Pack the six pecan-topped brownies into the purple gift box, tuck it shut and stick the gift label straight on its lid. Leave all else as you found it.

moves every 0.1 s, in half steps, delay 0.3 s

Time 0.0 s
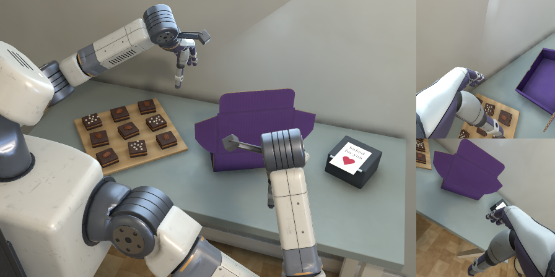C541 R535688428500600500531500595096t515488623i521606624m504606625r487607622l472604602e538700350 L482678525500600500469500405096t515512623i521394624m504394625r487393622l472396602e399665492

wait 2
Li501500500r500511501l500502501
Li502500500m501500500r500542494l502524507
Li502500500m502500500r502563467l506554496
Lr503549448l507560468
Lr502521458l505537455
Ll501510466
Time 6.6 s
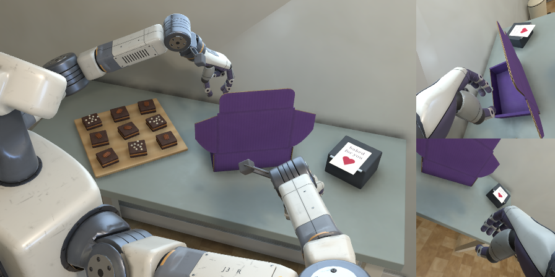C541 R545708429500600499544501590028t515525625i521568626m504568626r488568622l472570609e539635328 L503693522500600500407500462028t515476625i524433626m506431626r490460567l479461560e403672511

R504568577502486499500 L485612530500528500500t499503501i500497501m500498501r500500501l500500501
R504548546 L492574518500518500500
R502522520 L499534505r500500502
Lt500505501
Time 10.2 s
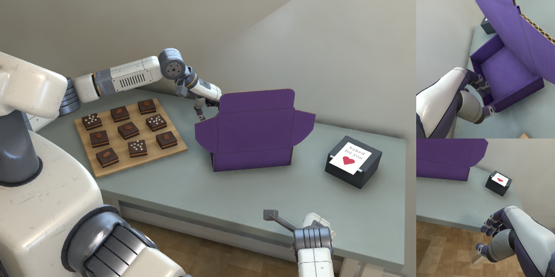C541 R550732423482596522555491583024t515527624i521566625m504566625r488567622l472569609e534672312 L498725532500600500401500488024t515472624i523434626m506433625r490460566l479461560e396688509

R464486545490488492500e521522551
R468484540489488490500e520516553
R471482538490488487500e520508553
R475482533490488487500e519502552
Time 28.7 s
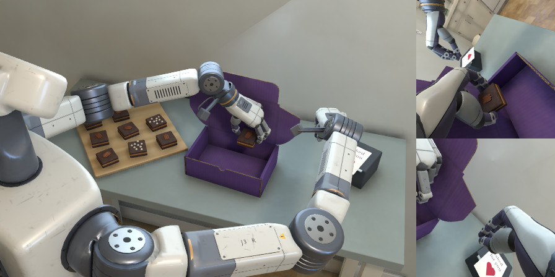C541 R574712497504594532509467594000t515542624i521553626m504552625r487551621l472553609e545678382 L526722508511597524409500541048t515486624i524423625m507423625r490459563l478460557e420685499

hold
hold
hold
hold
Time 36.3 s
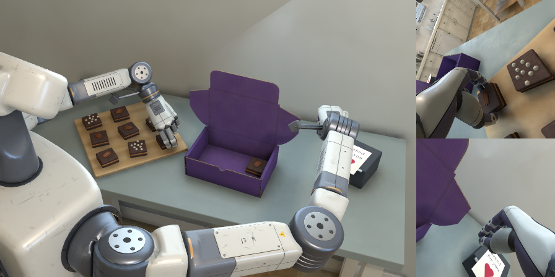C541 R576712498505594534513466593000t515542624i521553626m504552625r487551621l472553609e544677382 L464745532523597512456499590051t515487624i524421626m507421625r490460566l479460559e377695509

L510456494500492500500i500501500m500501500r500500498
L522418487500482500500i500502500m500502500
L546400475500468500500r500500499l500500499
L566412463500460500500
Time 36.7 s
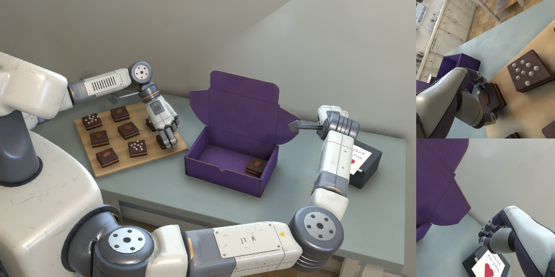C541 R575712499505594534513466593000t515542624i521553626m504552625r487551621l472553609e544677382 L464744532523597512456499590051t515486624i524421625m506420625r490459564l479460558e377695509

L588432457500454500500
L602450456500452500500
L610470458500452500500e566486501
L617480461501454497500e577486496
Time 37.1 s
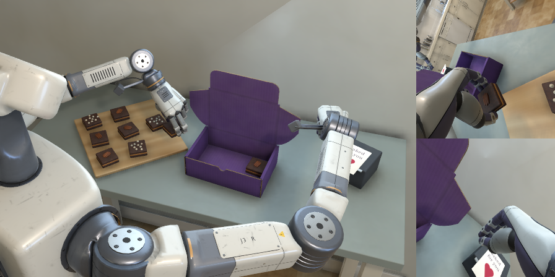C541 R575712498505594534513466593000t515542624i521553626m504552625r487551621l472553609e544677382 L473727527520597517438499578050t515486624i524421626m506421625r490459563l479460557e377691510

L617494466501454497500
L612502473499456498500
L576504483500468500500
L534502494
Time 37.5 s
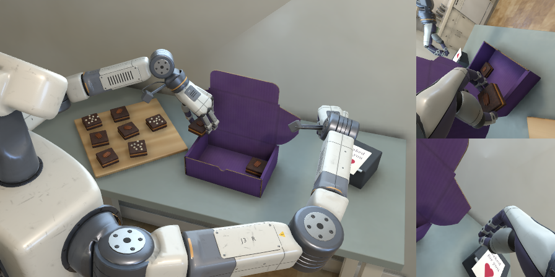C541 R576712498505594534513466593000t515542624i521553626m504552625r487551621l472553609e544677382 L494722520514597522417499556049t515486624i524421626m506421625r490459563l479460557e388688511

hold
L497500502
hold
L500524500
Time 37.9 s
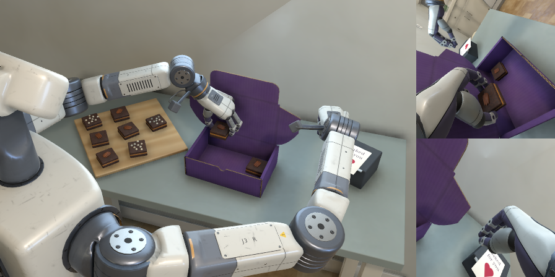C541 R576712498505594534513466593000t515542624i521553626m504552625r487551621l472553609e544677382 L507722517509597524408499540049t515486624i524421626m506421625r490459563l479460557e401687508

L501564497499502498500
L499598498
L498604501
L498586501
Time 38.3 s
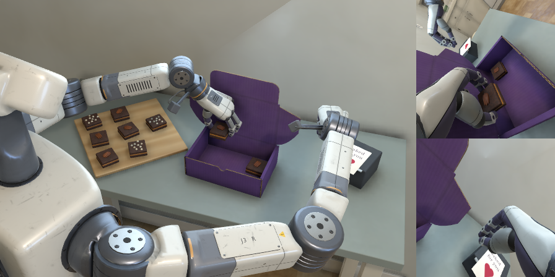C541 R576712498505594534513466593000t515542624i521553626m504552625r487551621l472553609e544677382 L506724517510596524408499540049t515486624i524422626m506421625r490459563l479460557e401687508

L500566500
L502544499
L502528499e500506496
L500514500
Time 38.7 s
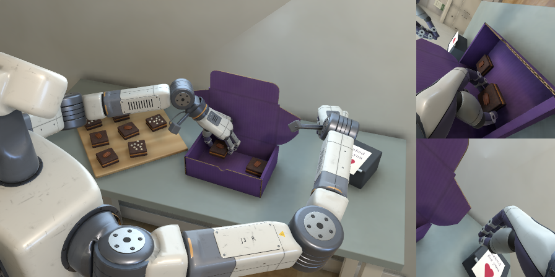C541 R576712499505594534513466593000t515542624i521553626m504552625r487551621l472553609e544677382 L506742517510597524409500541049t515485624i524422626m506421625r490459563l479460557e400696505

Lt500501500i500499500m500500501
Lt500502500i500498500m500498500
Lt500505500i500495500m500495500
Lt500505500i500494500m500494499r500500501l500500501
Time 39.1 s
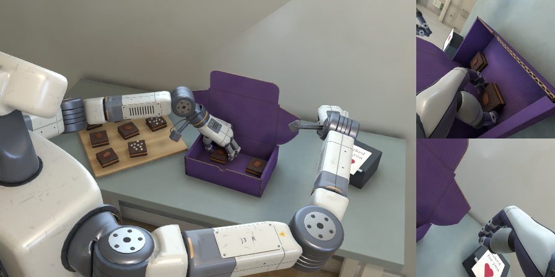C541 R576712498505594534513466593000t515542624i521553626m504552625r487551621l472553609e544677382 L506747517511597524409500541049t515486624i524421625m506421626r490459563l479460557e400698504

Li500496500r500500502l500500502
hold
Lr500500502
Ll500500501
hold
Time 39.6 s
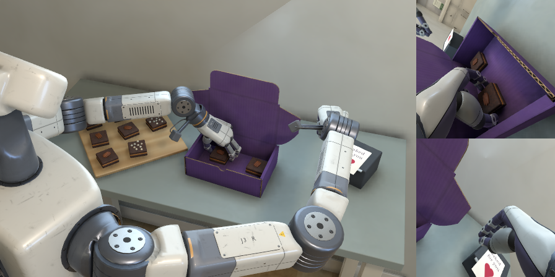C541 R576712498505594534513466593000t515542624i521553626m504552625r487551621l472553609e544677382 L506747517511597524409500541060t515491624i524415626m506415625r491460564l479460558e400698504

L501498497504498507500
L504494495509494520500
L507492491512490532500t500497500i500501500m500501500
L508490493516488539500r500500499l501500499
L504494495514488540500t500495500i500505500m500505500r500500501l501501500
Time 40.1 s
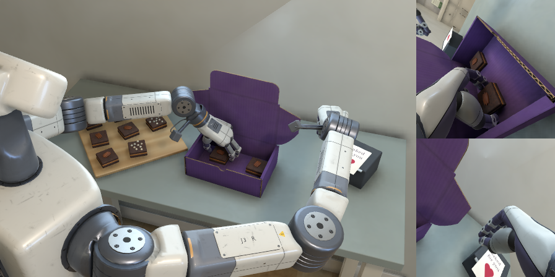C541 R575712499505594534513466593000t515542624i521553626m504552625r487551621l472553609e544677382 L506747517508596525408497540061t515491624i524415626m506415625r491460566l478460559e400698504

L501494497515490538500t500495500
L494498501511492531500i500505500m500505500l500500501
L489500504508494521500t500496500i500505500m500505500
L485502506503496512500t500496500i500504500m500505500
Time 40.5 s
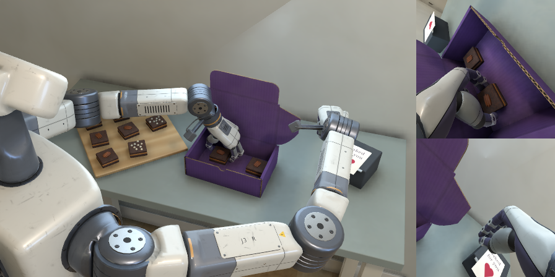C541 R576712498505594534513466593000t515542624i521553626m504552625r487551621l472553609e544677382 L506746516482592534410471532054t515487624i524418626m506418625r491460566l479461559e411691502

L487502505t500498500i500501500m500501500r500500499l500500499
L490502506t500498500i500501500m500501500r499500497l500500498
Lt500498500i500502500m500501500l500500498
Lr500500498l500500498
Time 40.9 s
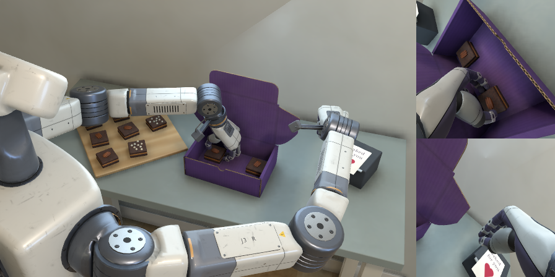C541 R576712498505594534513466593000t515542624i521553626m504552625r487551621l472553609e544677382 L504745517469588537413458527044t515482624i524424625m506424625r491460567l479461560e418688500

Lt500501500i500501500r500500502l500500502
Lt500501500l500500502
L501494497t500505500i500495500m500496500
L502464496i500494500
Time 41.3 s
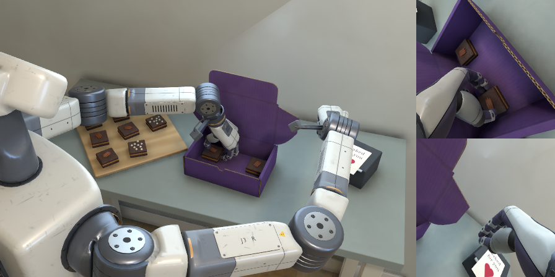C541 R575712498505594534513466593000t515542624i521553626m504552625r487551621l472553609e544677382 L503745518469588537413458527041t515481624i524425625m506424625r490460564l479461557e417688501

L501428495
L486404499i500499500e484454524
L460408503500502500500
L426424513496510498500
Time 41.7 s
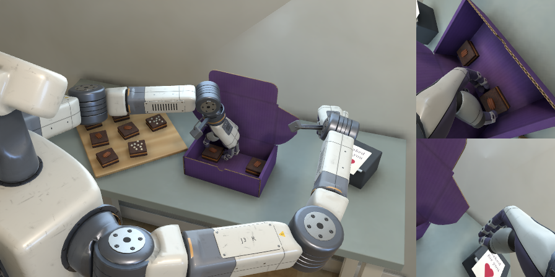C541 R576712499505594534513466593000t515542624i521553626m504552625r487551621l472553609e544677382 L503742517469588537413458527049t515485624i524421625m506421625r490460566l478461559e417687501

L403448517493518492500t500506500i500495500m500494500
L388470527490524487500t500508500i500492500m500492500
L385482529487528487500t500507500
L385490533486530485500
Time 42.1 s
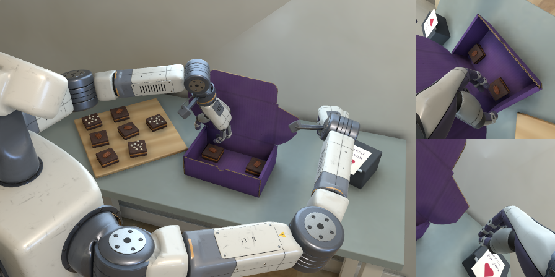C541 R576712498505594534513466593000t515542624i521553626m504552625r487551621l472553609e544677382 L494725518472588537414460531051t515486624i524420625m506420625r490460566l478461559e410680507

L386496535486530485500
L384504540486530485500e372504499
L389506544486530485500e384500492
L391510548486530485500e397498487
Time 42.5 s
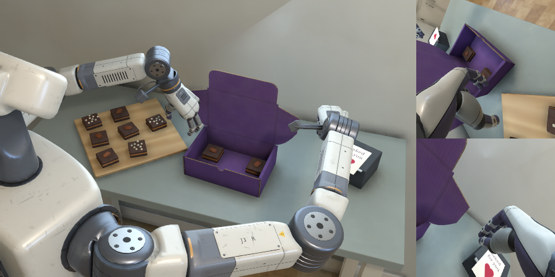C541 R575712498505594534513466593000t515542624i521553626m504552625r487551621l472553609e544677382 L473722523487593535418471549066t515494625i524413625m506413625r490460566l478461559e385682513

L393512551488530484500
L395518555489530486500
L398526560489530486500
L410540560487530487500
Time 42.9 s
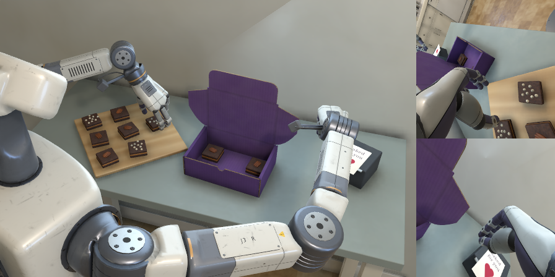C541 R575712498505594534513466593000t515542624i521553626m504552625r487551621l472553609e544677382 L453723531504596527427484566066t515494625i524413625m506413625r490460566l478461559e362683511

L425550554487528487500
L456540535492520491500
L481520516
hold
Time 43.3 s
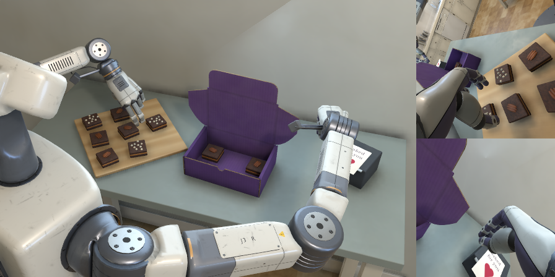C541 R575712498505594534513466593000t515542624i521553626m504552625r487551621l472553609e544677382 L435729542518597518440496580066t515494625i524413625m506413625r490460566l478461559e350684508

hold
hold
hold
L504530500t500499500m500501500
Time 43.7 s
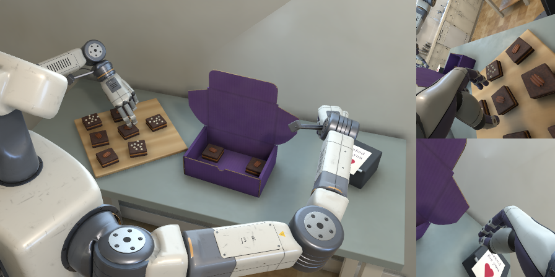C541 R576712498505594534513466593000t515542624i521553626m504552625r487551621l472553609e544677382 L431732545522597514445500584066t515494625i524413625m506413625r490460566l478461559e350686507

L507556496t500497500i500501500r500500499l501500499
L507566496t500499500i500501500r501500500l501500500
L502550499r500500501
L500532500r500500501
L499518498
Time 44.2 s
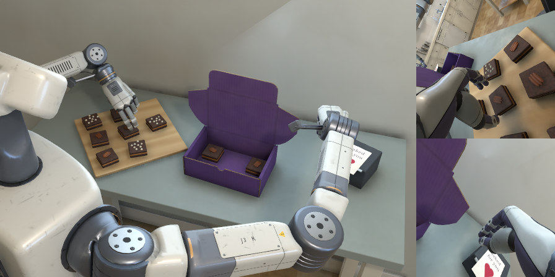C541 R575712498505594534513466593000t515542624i521553626m504552625r487551621l472553609e544677382 L432737545522597514445500584065t515493625i524413625m506413625r490460566l479461559e351687507

L500508500
hold
hold
Lt500496500i500505500m500505500
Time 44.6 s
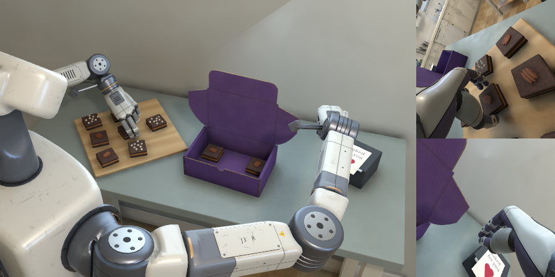C541 R575712499505594534513466593000t515542624i521553626m504552625r487551621l472553609e544677382 L432745544522597514445500584064t515492625i524413625m506413625r490460566l479461559e352690506

hold
Lt500496500i500505500m500505500
Lt500496500i500505500m500505500
Lt500496500i500505500m500505500
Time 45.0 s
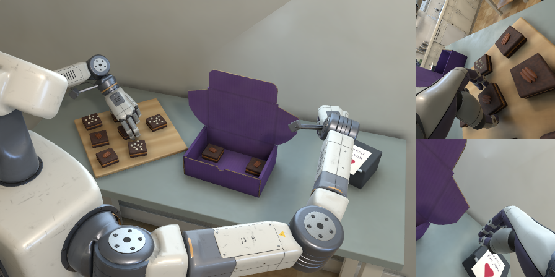C541 R576712499505594534513466593000t515542624i521553626m504552625r487551621l472553609e544677382 L432745544522597514445500584062t515492625i524415625m506415625r490460566l479461559e352690506

Lt500496500i500505500m500505500
Lt500498500i500501500m500501500r500500499
Lr500500498l500500499
L503494498t500497500m500499500r500500497l500500498e500490504
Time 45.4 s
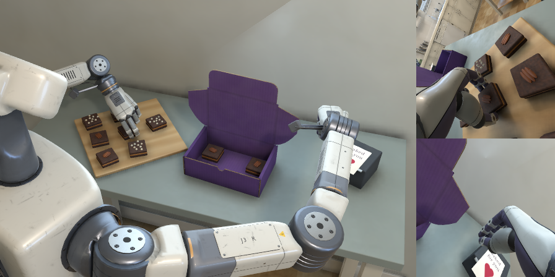C541 R576712498505594534513466593000t515542624i521553626m504552625r487551621l472553609e544677382 L432745544522597514445500584051t515488625i524422626m506422625r490460566l479461559e352690506

L518462492t500496500i500501500m500501500
L539430484500496500500l500500498
L564418471500490500500i500502500m500502500r500499499
L583430463500484500500i500503500
L594446459500480500500
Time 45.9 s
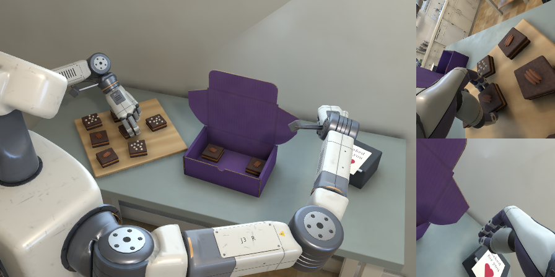C541 R575712499505594534513466593000t515542624i521553626m504552625r487551621l472553609e544677382 L434741544522597514445500584050t515487625i524421626m506421625r490460564l479461558e352689507

L600458457499480498500
L602468456499478498500e555496514
L605474454500478500500
L606476456500478500500
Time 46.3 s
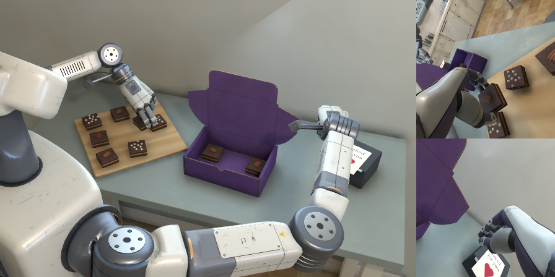C541 R576712498505594534513466593000t515542624i521553626m504552625r487551621l472553609e544677382 L449728537520597517436500577049t515487625i524422626m506422626r490459563l479461556e357687509

L607480458500480500500
L608486459499478498500t501496499m500502499
L610488458501478497500
L608492459502478499500e584496497
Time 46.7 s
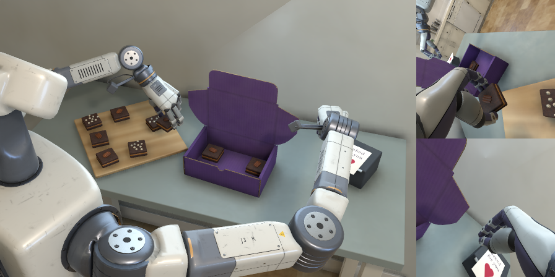C541 R576712498505594534513466593000t515542624i521553626m504552625r487551621l472553609e544677382 L469724529517597519426500568049t515487625i524423626m506422626r490459563l479461556e368686511

L610492458502480499500e589490494
L611494460500480500500e593486489
L610498463500480500500
L611500467500478500500
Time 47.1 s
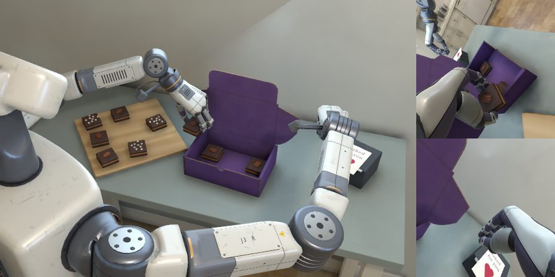C541 R575712499505594534513466593000t515542624i521553626m504552625r487551621l472553609e544677382 L490722521514597521417500556048t516486624i524423626m506423625r490459563l479461556e384687511

L605504469502480499500
L571502479501486497500
hold
hold
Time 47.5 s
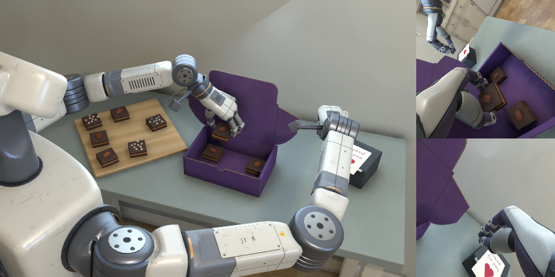C541 R576712499505594534513466593000t515542624i521553626m504552625r487551621l472553609e544677382 L511721514511597523410499544048t516486624i524423626m506423625r490459563l479461556e403684508

L497500502t499497500i500502499
hold
L500522500
L497562499
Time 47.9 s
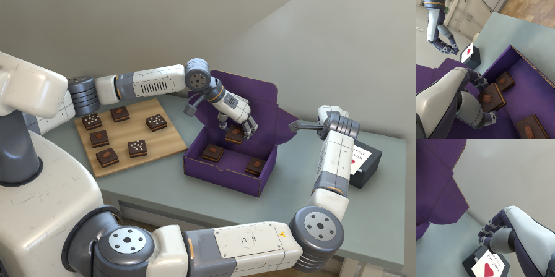C541 R575712499505594534513466593000t515542624i521553626m504552625r487551621l472553609e544677382 L517722512511597523409500540047t516485624i524423626m506423625r490459563l479461556e411684505

L495596499
L496604500
L500586500
L500568500
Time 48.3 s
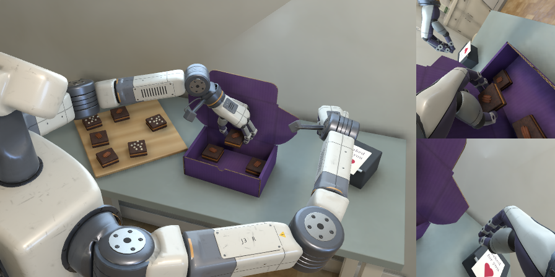C541 R576712498505594534513466593000t515542624i521553626m504552625r487551621l472553609e544677382 L517729512511597524409500541047t515485624i524423625m506423625r490459563l479461556e410686505

L501544497
L499526498e499504498
L500514500t500499500i500501500m500501500e503498501
L499504503t500501500i500500501m500500501
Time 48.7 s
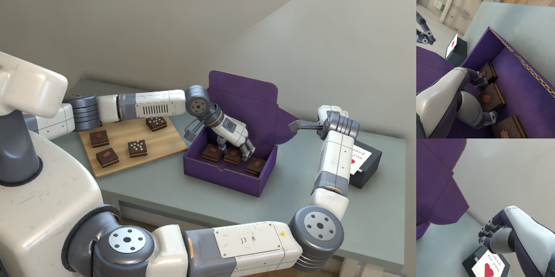C541 R576712498505594534513466593000t515542624i521553626m504552625r487551621l472553609e544677382 L517744512511597523409500541047t515485624i524423625m506423625r490459563l479461556e410694501

Lt500502500i500498500m500498500
Lt500504500i500496500m500496500
hold
Lt500502500
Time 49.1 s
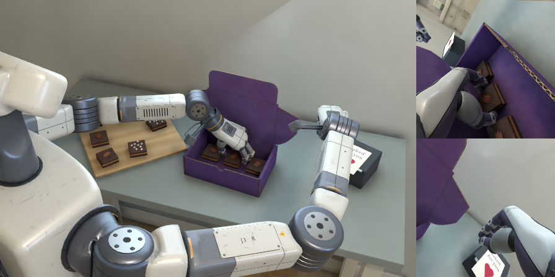C541 R576712499505594534513466593000t515542624i521553626m504552625r487551621l472553609e544677382 L517747512511597524409500541048t515486624i524423626m506423625r490459563l479461556e410695501

hold
hold
Li500499500m500499500
hold
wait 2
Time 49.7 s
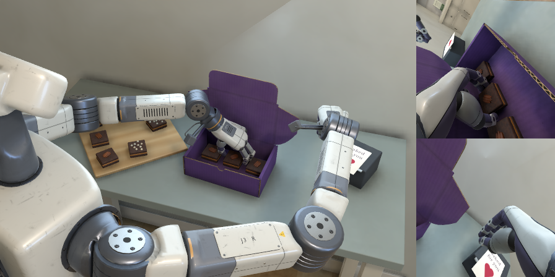C541 R575712498505594534513466593000t515542624i521553626m504552625r487551621l472553609e544677382 L517747512511597524409500541056t515489624i524419625m506418625r490459563l479461556e410695501

L501470497501500502500
L498438497
L480406498r500500501l500500501
L452404501500502500500t500499500r500500502l500500502
L420416503500506500500
L397436503500512500500t500505500i500494500m500494500r500500502l500500502
L381456503498518501500r500501501
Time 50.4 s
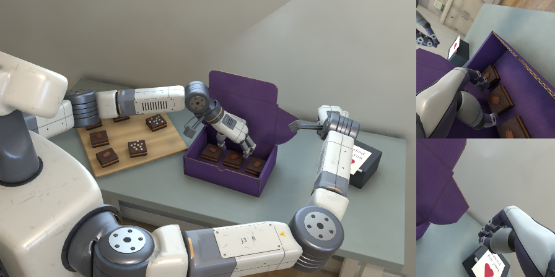C541 R576712498505594534513466593000t515542624i521553626m504552625r487551621l472553609e544677382 L516737512510597524409500541056t515489624i524418625m506418625r490459563l479461557e409691503

L375470501498522501500e383488522
L374482502498522501500e384486515
L373488501498524501500
L371494502498524501500
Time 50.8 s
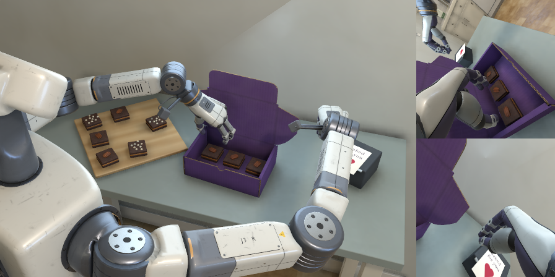C541 R575712499505594534513466593000t515542624i521553626m504552625r487551621l472553609e544677382 L498724512512596524412500547064t515493624i524414625m506414625r490459566l478461559e392687510

L371498502498524501500
L371504502498524501500
L374508502498524501500
L374512502499524503500
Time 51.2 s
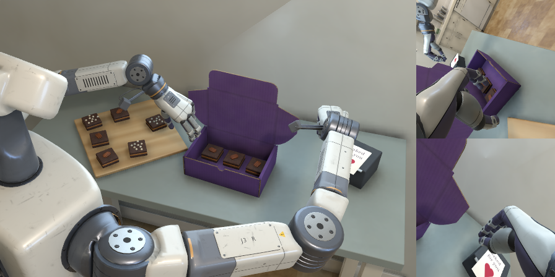C541 R576712498505594534513466593000t515542624i521553626m504552625r487551621l472553609e544677382 L474720512516596522420500559066t515494624i524413625m506412625r490460566l478461559e369685512

L374518502499524503500
L374522502498524501500
L375530501498524501500
L385544503500524500500
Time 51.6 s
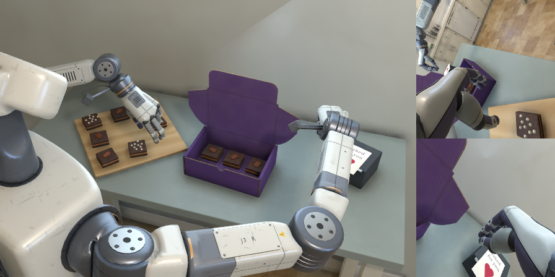C541 R575712498505594534513466593000t515542624i521553626m504552625r487551621l472553609e544677382 L450721512518596519430500571066t515494624i524413625m506412625r490460566l478461559e348683507

L400554503500522500500
L437542503498516501500
hold
hold
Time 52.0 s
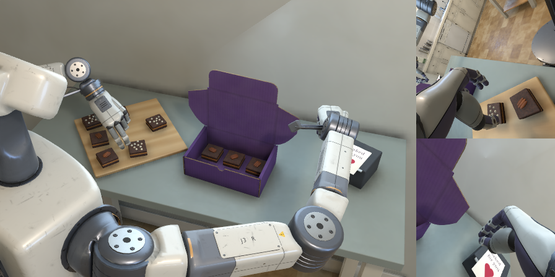C541 R575712498505594534513466593000t515542624i521553626m504552625r487551621l472553609e544677382 L427727513521596516442499581066t515494624i524413625m506412625r490460566l478461559e330677499

L502500499
hold
L501516497t500499500i500501500m500501500
L505546497
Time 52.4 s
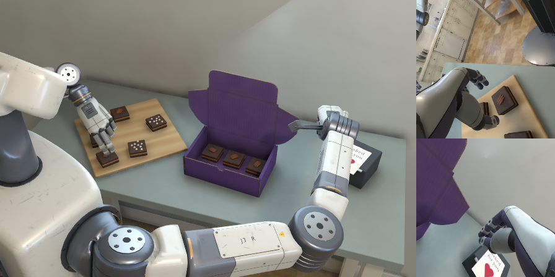C541 R575712498505594534513466593000t515542624i521553626m504552625r487551621l472553609e544677382 L419732513522597513448500585066t515494624i524413625m506412625r490460566l478461559e325675497

L507564496e509516504
L506560499
L503542501
L500526500
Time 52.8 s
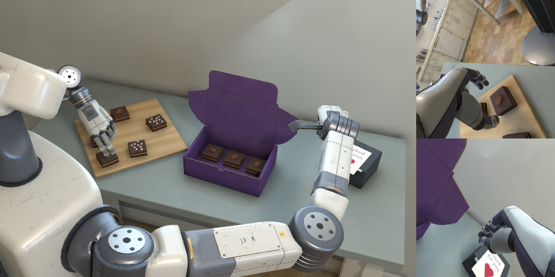C541 R575712498505594534513466593000t515542624i521553626m504552625r487551621l472553609e544677382 L419735512522597513448500585065t515493624i524413625m506413625r490460566l478461559e326676497

L499512498
L500504500
hold
hold
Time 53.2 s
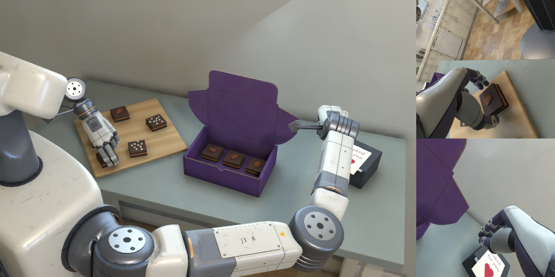C541 R576712499505594534513466593000t515542624i521553626m504552625r487551621l472553609e544677382 L420745512522597513448500585065t515493624i524413625m506413625r490460566l478461559e328679497

Lt500494500i500505500m500505500
hold
Lt500495500i500505500m500505500
Lt500496500i500505500m500505500
Lt500496500i500505500m500505500
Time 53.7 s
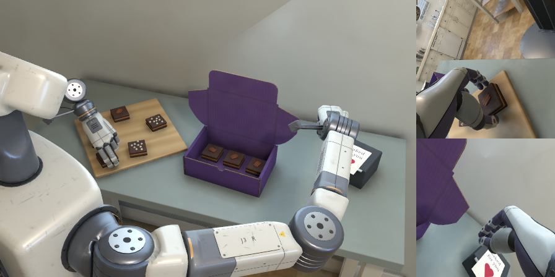C541 R576712499505594534513466593000t515542624i521553626m504552625r487551621l472553609e544677382 L420745512522597514448500585062t515492624i524415625m506415625r490460566l478461559e328679497

Lt500501500i500505500m500505500
Lt500497500i499500500m500501500
Lm500499500r500500498l501500498
L508480498t501495500i499500500m500500499
L525444495i500502500m500501500r500499498
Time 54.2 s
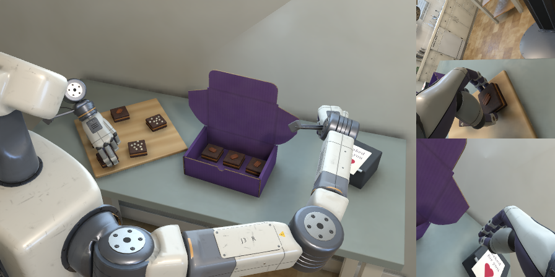C541 R576712498505594534513466593000t515542624i521553626m504552625r487551621l472553609e544677382 L420745512522597514448500585051t515488624i524422625m506422625r490460566l478461559e328679497

L550418491500496500500t500497500l500500499
L575420486500490500500
L594438482500484500500
L603454481500480500500r500500499
